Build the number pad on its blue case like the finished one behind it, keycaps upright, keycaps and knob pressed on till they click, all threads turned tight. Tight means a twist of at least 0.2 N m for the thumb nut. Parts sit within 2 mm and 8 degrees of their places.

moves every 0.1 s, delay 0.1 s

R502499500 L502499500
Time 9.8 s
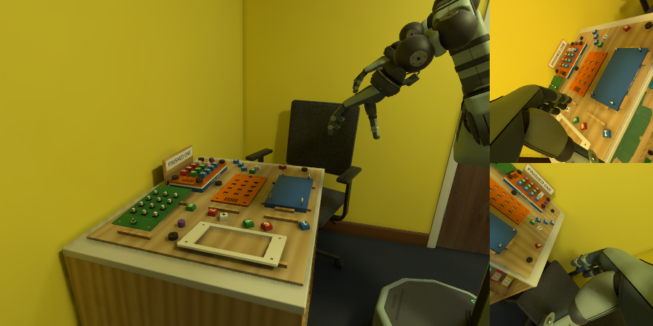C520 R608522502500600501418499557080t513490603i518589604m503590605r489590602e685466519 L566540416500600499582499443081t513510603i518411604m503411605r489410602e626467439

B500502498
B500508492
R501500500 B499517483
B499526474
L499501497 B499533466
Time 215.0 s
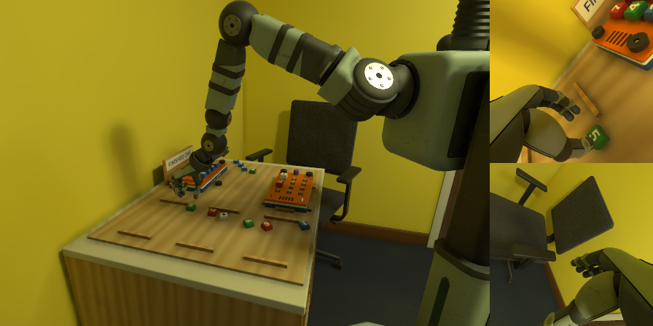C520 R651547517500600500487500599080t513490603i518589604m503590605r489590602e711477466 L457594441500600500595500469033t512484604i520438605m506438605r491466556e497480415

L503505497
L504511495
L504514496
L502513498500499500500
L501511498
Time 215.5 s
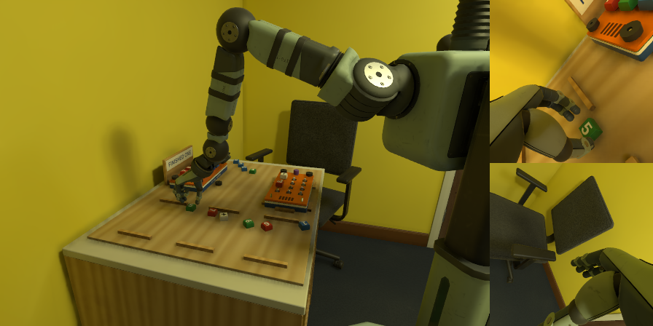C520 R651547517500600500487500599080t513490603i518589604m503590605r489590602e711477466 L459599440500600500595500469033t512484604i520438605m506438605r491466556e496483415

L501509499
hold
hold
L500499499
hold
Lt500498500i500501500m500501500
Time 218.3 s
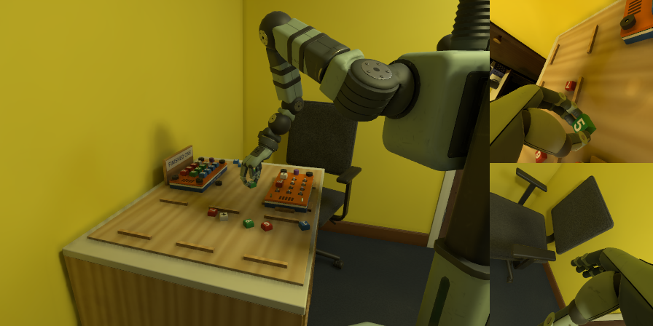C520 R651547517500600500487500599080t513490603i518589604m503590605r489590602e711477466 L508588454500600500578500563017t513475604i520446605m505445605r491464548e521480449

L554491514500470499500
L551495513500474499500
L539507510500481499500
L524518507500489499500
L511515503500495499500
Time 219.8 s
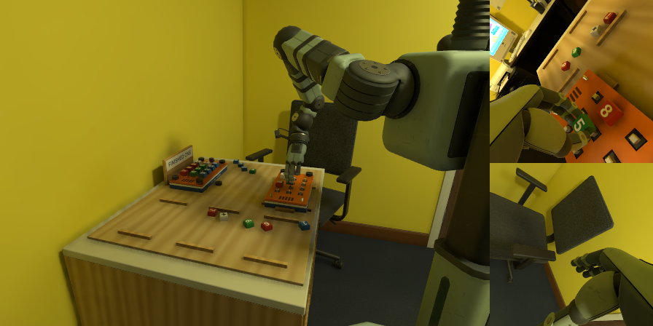C520 R651547517500600500487500599080t513490603i518589604m503590605r489590602e711477466 L537590463500600500532500595017t513475604i520446605m505445605r491464547e531487459

L500500499
L500501499500499500500
L502502501498499500500
L503503502497499499500
L502504501498499499500
L500503500
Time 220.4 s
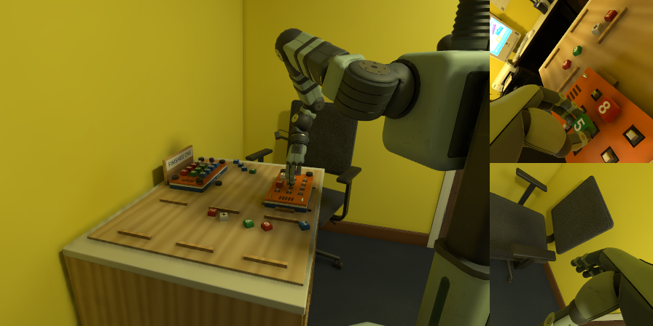C520 R651547517500600500487500599080t513490603i518589604m503590605r489590602e711477466 L538591463501600497531502595017t513475604i520446605m505445605r491464547e532488460

L499503499
L500503499
L500504499
L500505499t501483494m499509496
L500504499
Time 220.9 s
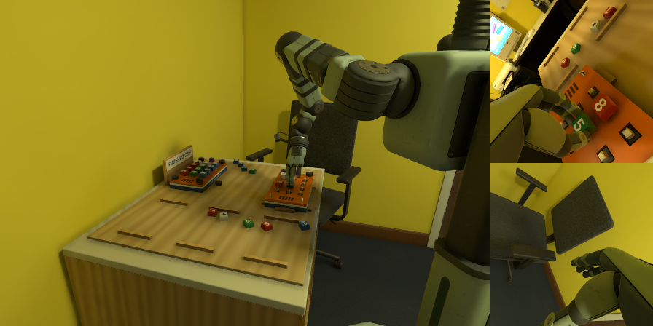C520 R651547517500600500487500599080t513490603i518589604m503590605r489590602e711477466 L538593463501600497530503595017t513475604i520446605m505445605r491464547e532490461

hold
L500500499
hold
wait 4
L499505499499501500500t501479493i498511497m500511496
L499509499t502473489i498514495m500513494
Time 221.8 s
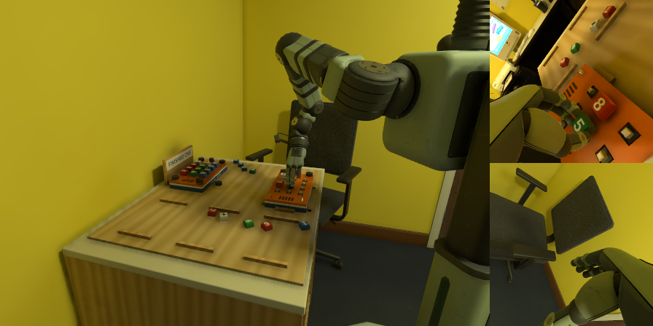C520 R651547517500600500487500599080t513490603i518589604m503590605r489590602e711477466 L538594463501600497531503595017t512475604i520446605m505445605r491464547e532491461

L500511499m500514494
L500513499t504471488m499513495
hold
hold
L499506499
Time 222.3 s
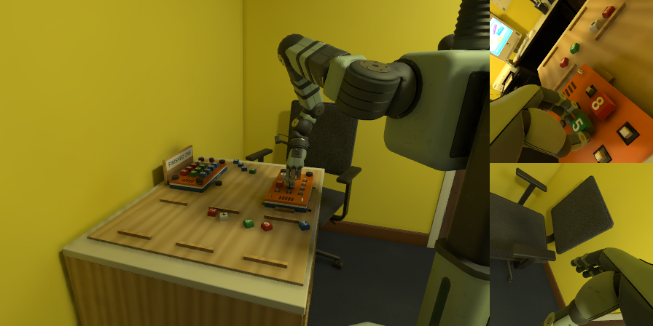C520 R652547517499600500487500599080t513490603i518589604m503590605r489590602e711477466 L538595463500600496531504595017t512475604i520446605m505446604r491464547e533492462

L499501499
L500501499
hold
hold
hold
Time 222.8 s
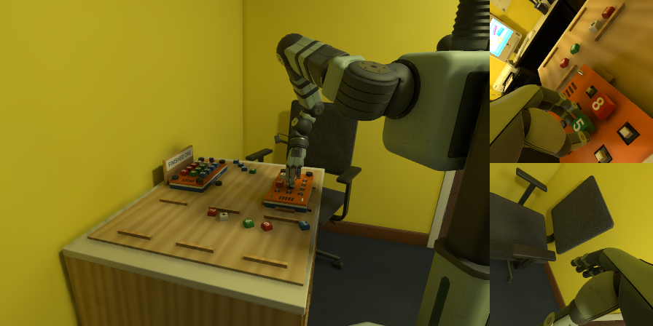C520 R651547517499600500487500599080t513490603i518589604m503590605r489590602e711477466 L538594463501600496531504595017t512475604i520446605m504445605r491464547e533491461

L500501499t503478492i498511497m500510496
L499500499t501492498i499504499m500504499
Lt500501500i500500499m500499500
Li500499500
L500500499m500499500
L500498499t500501500i500499500
L500497499t500503500i500497500m500497500
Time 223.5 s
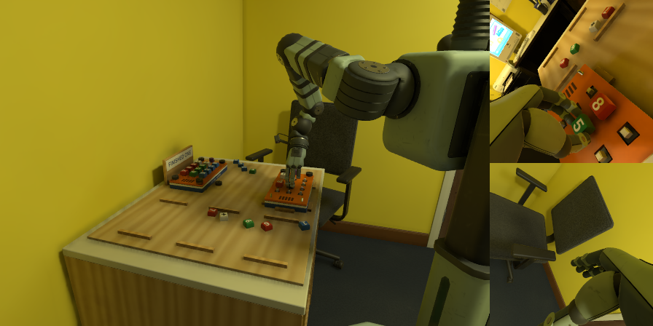C520 R651547517500600500487500599080t513490603i518589604m503590605r489590602e711477466 L538594464501600496531504595021t512477604i520444605m505443605r491464547e533491461

L500495499t500508500i500493500m500493500r500501502
L500492499t501507500r500501504
L500489499i500497500m500497500r500501504
L500486499r500501505
L499481498m501500500r500501504
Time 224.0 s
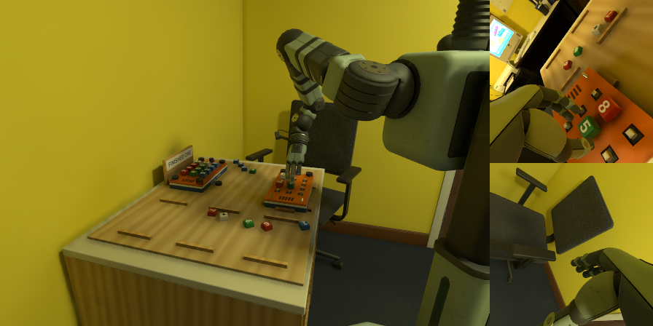C520 R651547517500600500487500599080t513490603i518589604m503590605r489590602e711477466 L538590464501600496531504595035t512484604i520437605m505437605r491465551e533489460

L499474498
L500468499502500500500r500500502
L500464499503500501500
L500467498
L500480498501500500500
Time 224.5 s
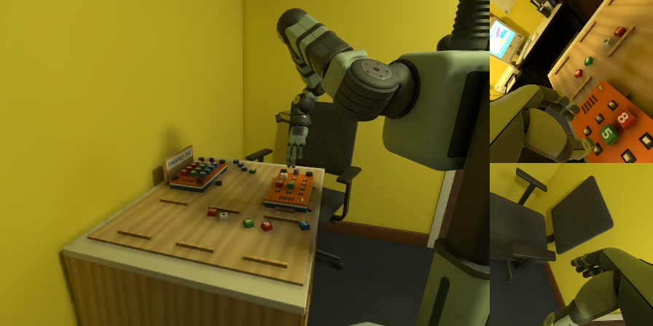C520 R651547517500600500487500599080t513490603i518589604m503590605r489590602e711477466 L538574464500600499531501595035t512485604i520437605m506437605r491466555e532477454

L500493499
hold
hold
hold
B500499503
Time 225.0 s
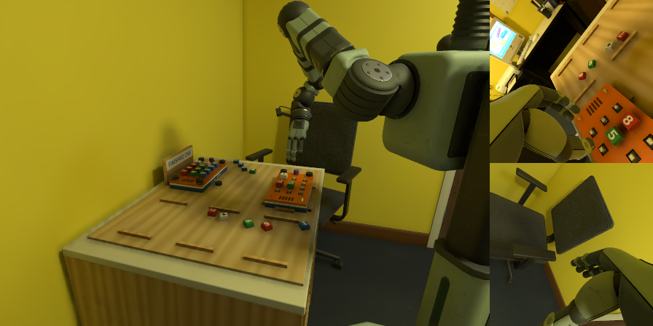C520 R651547518500600500487500599080t513490603i518589604m503590605r489590602e711477466 L538571464500600499531501595035t512485604i520437605m506437605r491466556e532473452

B500497508
B500495515
B499493521
B499491526
B499489531
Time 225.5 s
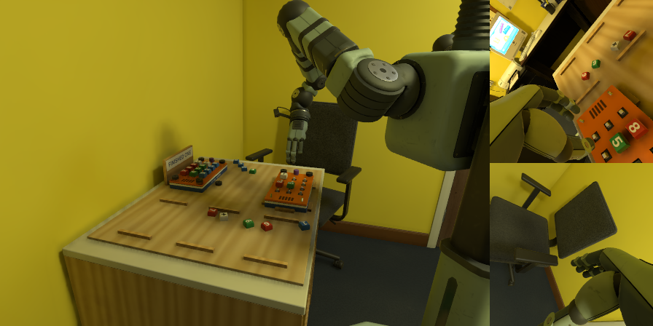C520 R647547519500600500482500598080t513490603i518589604m503590605r489590602e710477470 L537571460500600499526501596035t512485604i520437605m506437605r491466556e532473449

B499487537
B499486543
B499484548
B499482553
B499480557
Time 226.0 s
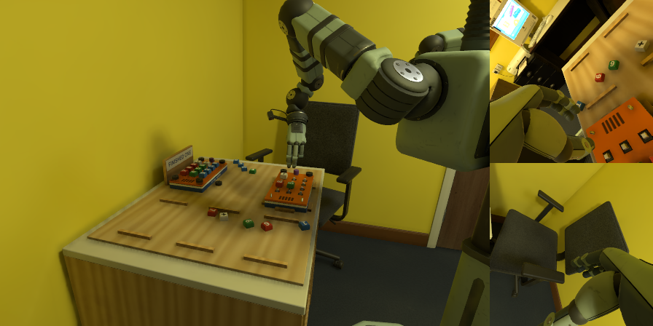C520 R634547524500600500466500594080t513490603i518589604m503590605r489590602e704477484 L535571448500600499511501599035t512485604i520437605m506437605r491466556e531473437

B500479561
B500478566
B499477570
B499476572
B499474575
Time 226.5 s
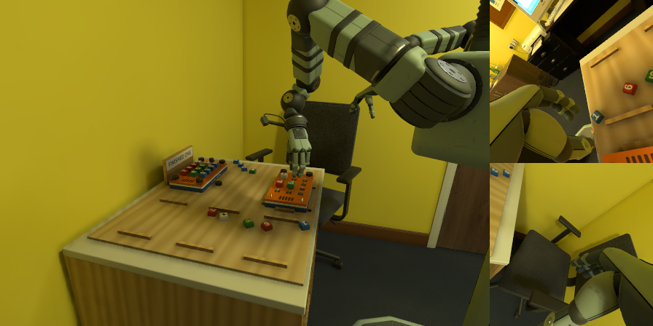C520 R612547528500600500444500583080t513490603i518589604m503590605r489590602e691477505 L535571429500600499486501599035t512485604i520437605m506437605r491466556e534473418

B499473578
B499473581
B500472583
B500472584
B499472584
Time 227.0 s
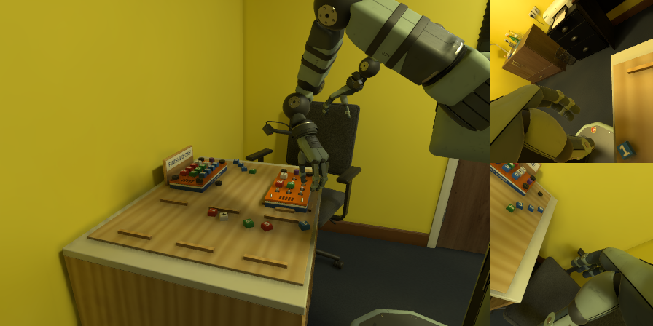C520 R586547524500600500422500562080t513490603i518589604m503590605r489590602e667477526 L541571407500600500457501590035t512485604i520437605m506437605r491466556e544473397

L501500499 B499471584
B499471585
B500471585
B500471584
B499472583
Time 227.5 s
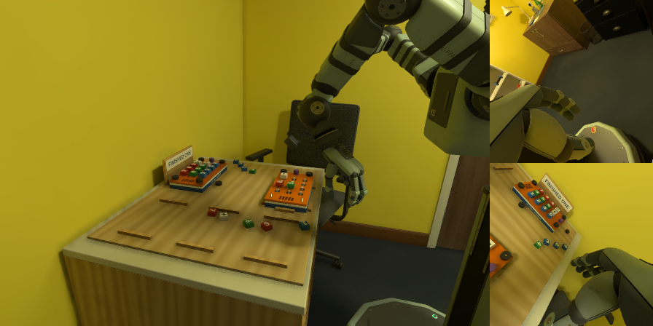C520 R560547512500600500406500534080t513490603i518589604m503590605r489590602e637477540 L556571387500600500430501572035t512485604i520437605m506437605r491466556e561473378

B499473581
B499473580
B500474578
B499475574
B499476571
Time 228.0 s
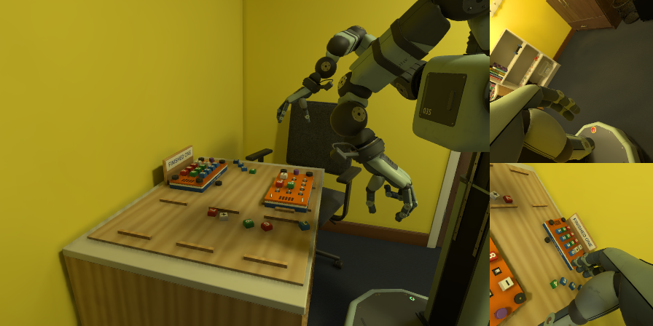C520 R541547494500600500400500505080t513490603i518589604m503590605r489590602e605477543 L574571373501600500412501548035t512485604i520437605m506437605r491466556e582473366

B499477568
B500478565
B499479560
B499481555
B499483551
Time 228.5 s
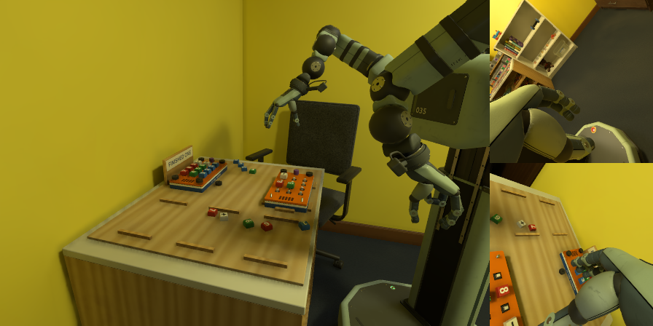C520 R530547475500600500402500480080t513490603i518589604m503590605r489590602e579477539 L591571366501600500403501525035t512485604i520437605m506437605r491466556e601473361

B499485545
B499486540
B499488535
B499490530
B500492524
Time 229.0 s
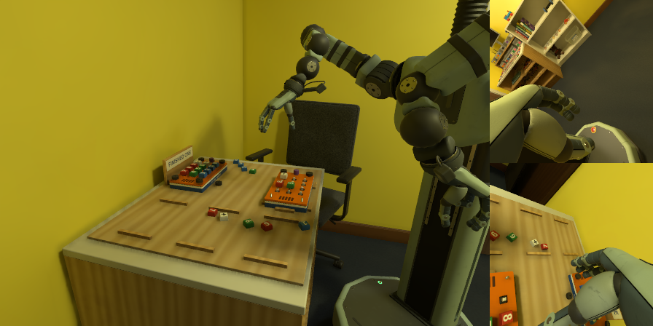C520 R525547462500600500406500465080t513490603i518589604m503590605r489590602e563477532 L603571364501600500400501509035t512485604i520437605m506437605r491466556e615473361

B500494518
B500496512
B500498506
hold
hold
